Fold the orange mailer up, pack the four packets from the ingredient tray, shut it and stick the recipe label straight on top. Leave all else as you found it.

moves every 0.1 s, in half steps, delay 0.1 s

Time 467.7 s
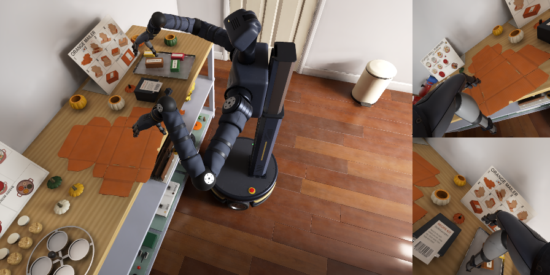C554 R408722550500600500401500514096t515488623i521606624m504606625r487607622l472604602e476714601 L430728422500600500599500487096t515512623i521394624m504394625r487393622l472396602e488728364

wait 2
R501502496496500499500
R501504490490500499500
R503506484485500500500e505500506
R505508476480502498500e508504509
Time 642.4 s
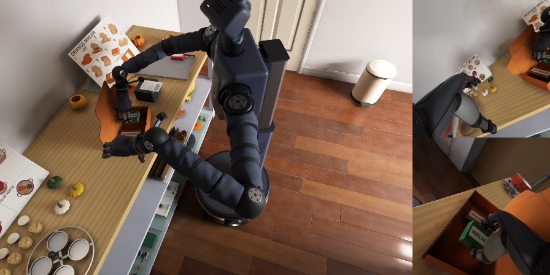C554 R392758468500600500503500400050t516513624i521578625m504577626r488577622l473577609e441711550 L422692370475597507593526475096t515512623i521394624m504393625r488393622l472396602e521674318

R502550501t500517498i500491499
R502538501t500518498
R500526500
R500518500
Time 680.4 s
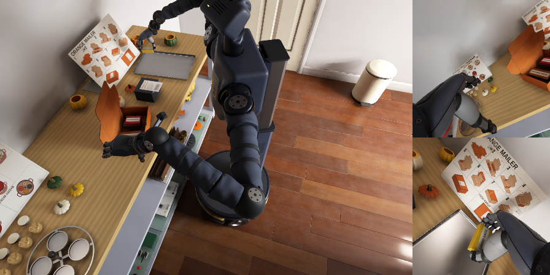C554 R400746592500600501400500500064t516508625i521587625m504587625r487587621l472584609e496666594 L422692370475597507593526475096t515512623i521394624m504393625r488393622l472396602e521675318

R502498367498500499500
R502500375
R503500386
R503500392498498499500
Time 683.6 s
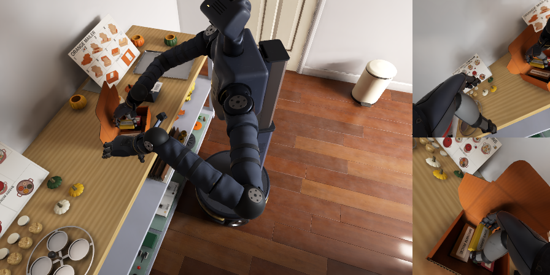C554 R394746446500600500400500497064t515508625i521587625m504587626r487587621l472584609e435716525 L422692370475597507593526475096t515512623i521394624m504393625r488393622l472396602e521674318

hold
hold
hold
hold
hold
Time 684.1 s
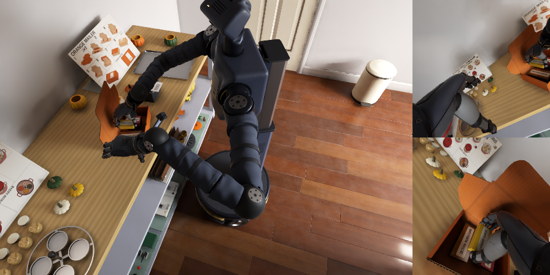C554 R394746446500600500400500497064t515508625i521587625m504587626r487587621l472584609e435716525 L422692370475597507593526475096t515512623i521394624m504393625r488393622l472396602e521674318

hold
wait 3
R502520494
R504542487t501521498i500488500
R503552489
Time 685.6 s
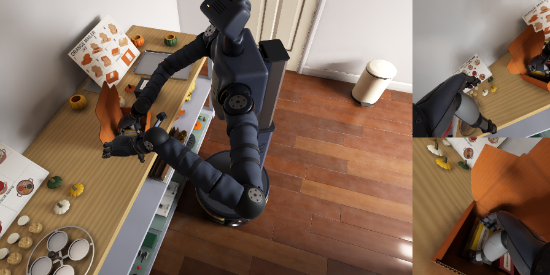C554 R394763444500600500400500497064t516508625i521587625m504588626r487587621l472584609e439724523 L422692370475597507593526475096t515512623i521394624m504393625r488393622l472396602e521674318

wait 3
Rt500519498i500489500r500497500
Rt500509500i500495500m500498500r500498500
Rt500499500i500501500m500501500r500501500
Rt500498500i500502500m500502500r500502500l500502500
Rt500498500i500503500m500503500r500503500l501501500
Rt500497500i500504500m500504500r500504500l500504500
Rt500491500i500509500m500509500r500510500l500513496
Rt499484499i500515499m500515500r500516500l499516494
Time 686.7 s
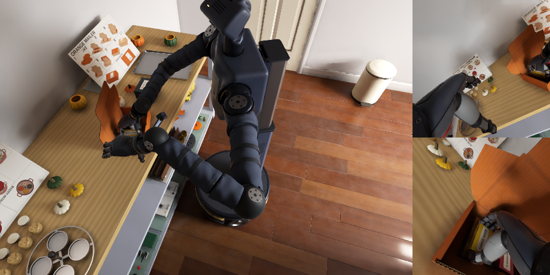C554 R394763444500600500400500497074t516504625i522592626m504592626r487592621l472589609e439724523 L422692370475597507593526475096t515512623i521394624m504393625r488393622l472396602e521674318

Rt499487498l500512495
Rt500493498l500507496
hold
hold
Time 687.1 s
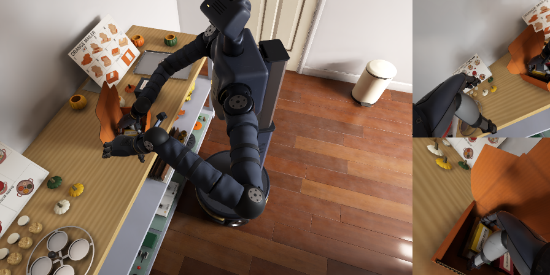C554 R394763444500600500400500497096t515489623i522604625m504606626r487606621l473602603e439724523 L422692370475597507593526475096t515512623i521394624m504393625r488393622l472396602e521674318

Rt500499500
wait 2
Rl499502499
hold
R500486500
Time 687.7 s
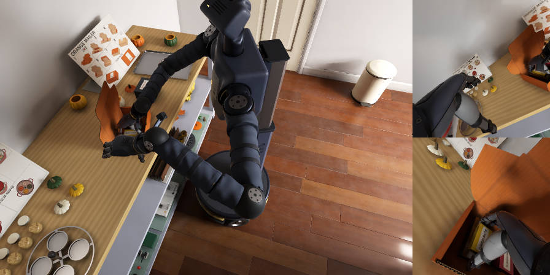C554 R394763444500600500400500497096t515488623i522604625m504606626r487606621l473603603e439724523 L422692370475597507593526475096t515512623i521394624m504393625r488393622l472396602e521674318

R500464500e487482500
R500434500e480470498
R501408502e475464494
R503414511500498500500e480468504
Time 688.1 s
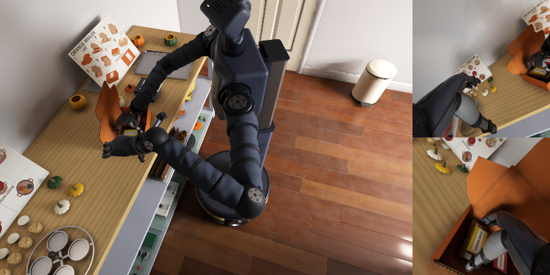C554 R394755444500600500400500497096t515488623i522604625m504606626r487606621l472604602e437720523 L422692370475597507593526475096t515512623i521394624m504393625r488393622l472396602e521674318

R503442526500494500500
R504462556499488502500
R507470588499484504500 L499502504
R509474616498478506500 L473538515501502504500
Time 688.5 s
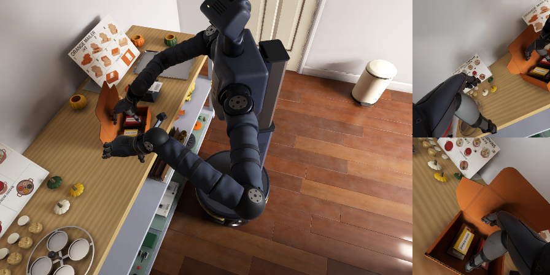C554 R395740450499600499400499492096t515488623i522604625m504606626r487607621l472604602e435715529 L422692369475597507593526475096t515512623i521394624m504393625r488393622l472396602e521675318

R510478634498474508500e562468654 L436592531502502509500
R507482644498470508500 L420618538503502511500
R505486650495470509500 L418618542505504512500
R504490645495470511500 L429606543503504511500
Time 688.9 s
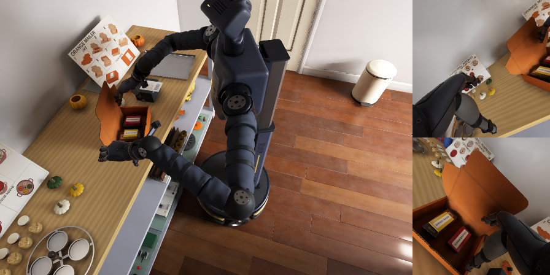C554 R396735479493600497404493473096t515488623i522604625m504606626r487607621l472604602e448708562 L410709375470595509591531474096t515512623i521394624m504393625r488393622l472396602e513679319

R503492637497472511500 L437594544501502511500
R499494621494476513500 L443582543502502509500
R491496600493480515500 L449574543504502507500
R478504566493490517500 L453560544502500507500
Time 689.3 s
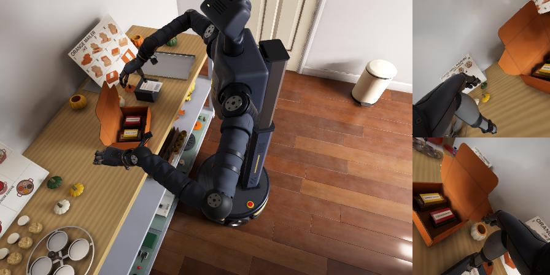C554 R397733509485599491413483454096t515488623i522604625m504606626r487607621l472604602e475691587 L395730385464593512588538472096t515512623i521394624m504393625r488393622l472396602e498692323

R468514536490502518500 L459548546500500506500
R453530511490512520500 L468534545501500504500e460534530
R439544494489522524500e482572482 L477520541501500502500
R442544478489524522500e476600468 L482510540
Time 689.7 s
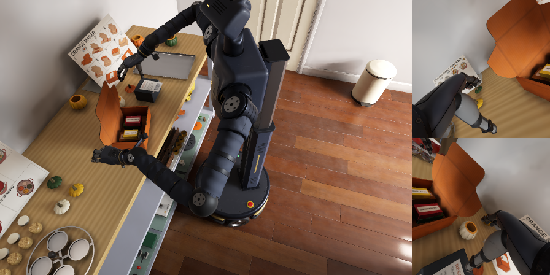C554 R389736518472595485417468455096t515488623i522604625m504606626r487607621l472604602e481687590 L386741395461591513586541472096t515512623i521394624m504393625r488393622l472396602e488702330

R465526464495516511500 L487504544
R487504461 L494500540
R499496475 L500498521
L501498504
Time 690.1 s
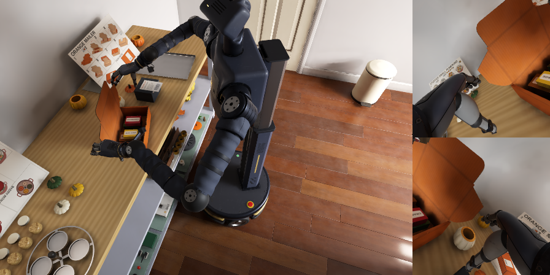C554 R380742512461591484416458466096t515488623i522604625m504606626r487607621l472604602e476703584 L383742404460591513586542472096t515512623i521394624m504393625r488393622l472396602e482706335

hold
hold
R498502499 L500500500
hold
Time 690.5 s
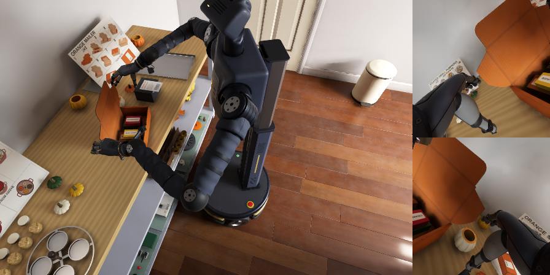C554 R380742511461591485416458466096t515488623i522604625m504606626r487607621l472604602e476703584 L383742405460591513586542472096t515512623i521394624m504393625r488393622l472396602e481706335

L501500498
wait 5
L500500500
hold
hold
hold
hold
R502500488 L500500513
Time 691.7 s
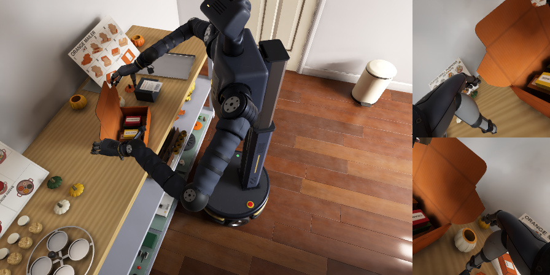C554 R380742510461591485416458466096t515488623i522604625m504606626r487607621l472604602e476704584 L383742405460591513586542472096t515512623i521394624m504393625r488393622l472396602e482706335

R503500478 L501500523
R504500480 L502500520
R507500490 L505500512
R516498494i500502499 L514500508i501500500
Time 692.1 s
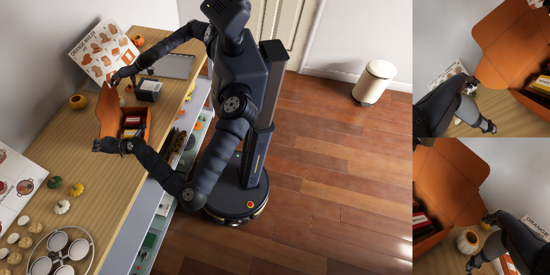C554 R380742507461591485416458466096t515488623i521604625m504606626r487607621l472604602e475706582 L383742408460591513586542472096t515512623i520394624m504393625r488393622l472396602e480708337

R524500497 L524500505
R526500497i501503499 L526500504i503499500
R523502499 L525500506
R521502498i502505499 L521502506i503499500
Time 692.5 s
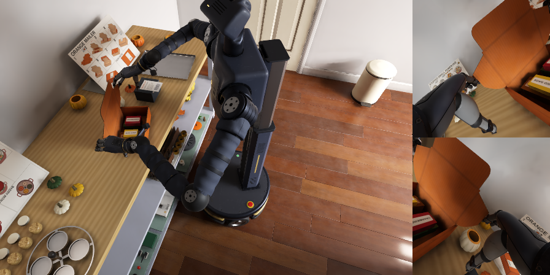C554 R385742507461591485416458467096t515488623i520603625m504606626r487607621l472604602e477705584 L387742408460591513586542472096t515512623i519395624m504393625r488393622l472396602e482708336

R521502494 L521502506i503500500
R519500493i503503499 L521502506
R519500491i504504499 L519502508i504499500
R519500487 L520502510
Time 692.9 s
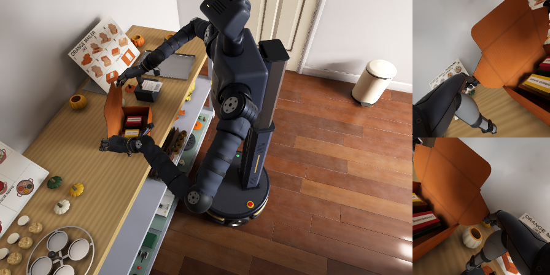C554 R389743507461591485415458467096t515488623i519606624m504606626r487607621l472604602e479704585 L391743409460591513587542473096t515512623i520395624m504393625r488393622l472396602e485709335

R519502485 L521504513500504500500
R522502484498496499500i505502500 L520504516502506501500
R524504482494494498500i506501500 L521506519505506497500i505499499
R522504482490492497500i506501500 L522508517507506496500
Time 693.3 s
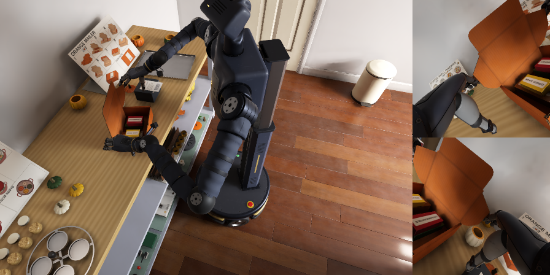C554 R392743506461591484415458468096t515488623i519607624m504606626r487607621l472604602e481704585 L395743410460590514586543473096t515512623i520394624m504393625r488393622l472396602e487710334

R520504481489492495500 L522508517510508495500
R521504479490494493500 L520506518511506493500
R521502477490496491500 L519504520512504489500
R521502477489496488500 L518502522512502487500i501496498
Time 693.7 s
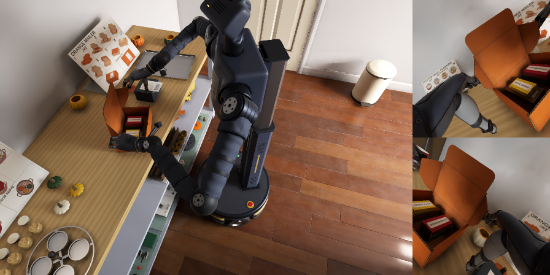C554 R397744501465590475415458468096t515488623i523607624m504606626r487607621l472604602e483703586 L400744415464590523586542472096t515512623i523397625m504393625r488393622l472396602e489711334

R518500476488496486500i501500500 L516502524512502487500i500495498e492492500
R516500475488494486500i500499500 L515500527512506489500
R512500474489494488500 L511500526511506491500i500495498
R507502483 L506500516506504493500
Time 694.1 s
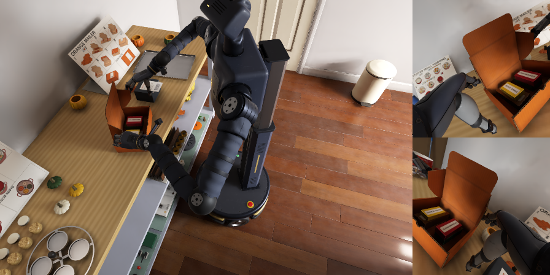C554 R402744496475591466412464469096t515488623i523607624m504606626r487607621l472604602e482703586 L404745420473591532590536474096t515512623i521395625m504393625r488393622l472396602e488710334

R504500495499498498500i501499501
hold
R500500500i500498501 L501500502500502500500
Li502497499
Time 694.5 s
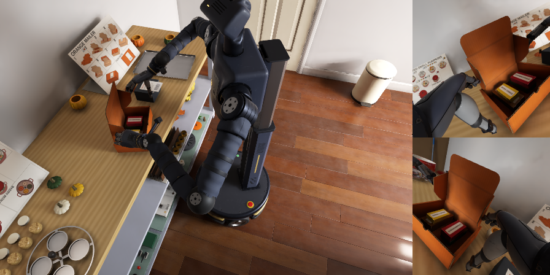C554 R403744494478590463411466469096t515488623i522607624m504606626r487607621l472604602e481704586 L404745422476590535590534474096t515512623i520394624m504393625r488393622l472396602e487710334

Li503497499
R499498518499496498500t500508502i500492502m500492500r500491500l500494503 L496496480502504499500t500486501i501509501m500509500r500508500l501506503
R495492553496492493500t500511501i500488501m500488499r500488500l501491505 L489490447506508493500t500482502i501513502m500512500r500512500l501509505
R491486566492490491500t500513501i500488501m500489500r500488500 L487486431507508490500t499484501i500513501m500512500r500511500
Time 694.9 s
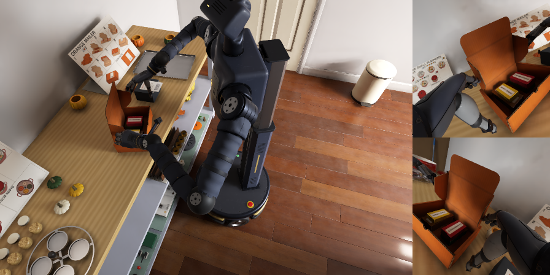C554 R403744495479590462411466468096t515490624i521604625m504604626r487604622l472603603e481702586 L404744421477590537590534473096t516508623i521395624m504396625r488396622l472397603e487708333

R490484553492492493500t500511500i501489500m500488500r500488500l500494503 L488486444509508492500t499494500i500513500m500512500r500511500l500507503
R488488540493492494500t500510500i500490500m500490500r500495500l500492503 L487488459508510494500t500495500i500511500m500511500r500511500l500508503e501450484
R485490535494492492500t500505500i500498500m500498500r500495500 L488490465506508493500t501488500i500505501m500503500r500506500e498452487
R481490528492490491500t500503500i500498500m500497500r500496500l500497501 L486488471507508492500t500498500i500502500m500503500r500503500l500505501e498470493
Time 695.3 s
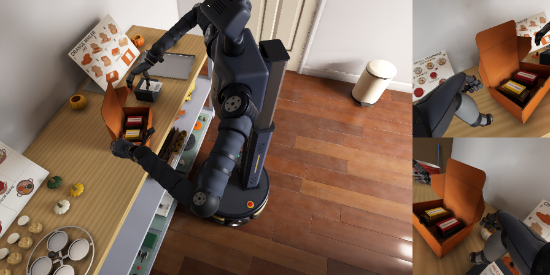C554 R401741507487589456412470464067t515506625i521587626m504587625r487589621l472592608e484687591 L402742409485589543590530469065t515493624i521414625m504413625r488412622l472408608e490696327

R479488521490488491500t500505500i500497500l500498500 L487488479509512492500t500487499i500508500m500504500
R476486516490486491500t500501500i500499500m500498500l500498500 L486486485511516491500t500504500i500501500m500502500
R462482509484476489500t500503500i500499500m500499500 L471484491516524488500t500505500
R446478505479464487500t500499500e439566465 L455480497521534487500e448550541
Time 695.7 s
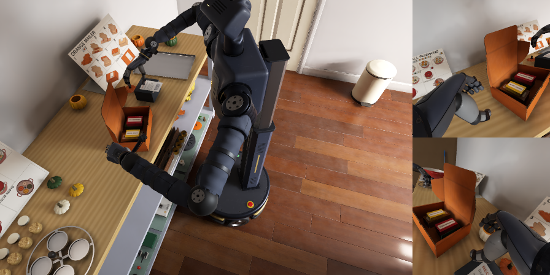C554 R396738512497587450413473458060t515510625i521585626m504585625r487585621l473587609e482687590 L399739404495586550589527463050t515483624i521419626m504416625r488414622l472414609e488693327

R440478499477460487500 L444478504522540488500
R442482493478462489500 L443482508522540488500
R448484491480464490500 L445484509522536490500
R458486487484468491500 L453486509517530493500
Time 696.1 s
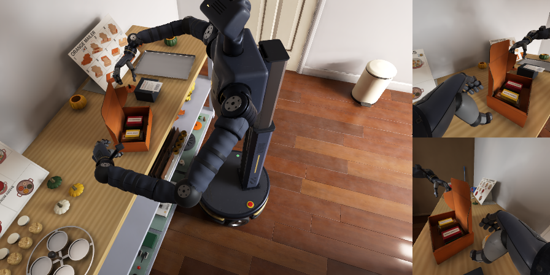C554 R385734512521576439425472440060t515510625i521585626m504585625r487585622l472587609e467702580 L389734405519576562578527443060t515490624i521416626m504416625r488415622l472413609e473702339

R466490481488474492500 L459490511512524495500
R473494477492480493500 L464492514510520495500
R482496470495490496500 L477496522506512495500
R491498462 L487498536
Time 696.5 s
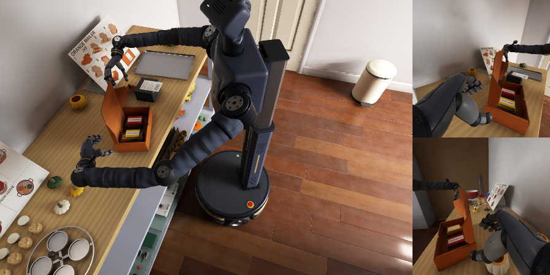C554 R377731507539568437437469428060t515509625i521585626m504585625r487585622l472587609e450706565 L380731408535568565567531432060t515491624i521416626m504416625r488415622l472413609e455701359

R499498454 L496498547
R504496451 L502498549
R503500470 L502500530
R500502492500500500500
